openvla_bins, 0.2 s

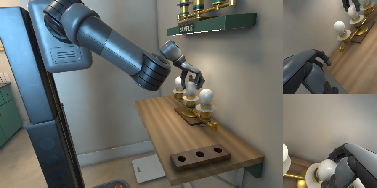R 257 -40 812, 8 94 32, 99 -3 -14, 51, tips 13 13 124, 27 81 125, 6 79 125, -13 41 58. L 50 -116 1102, 8 94 32, -99 3 16, 38, tips 17 -9 115, 27 -83 116, 6 -44 75, -13 -40 67. Base. Camera 421, -9 -94 -33

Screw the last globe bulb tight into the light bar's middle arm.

126 114 117 127 120 125 138 127 126 128 128 131 128 128 130 128 128 128 129 128 128 128 128 128 128 100 128 128 128 128 128 128 128 128 128 128 128 128 128 128 128
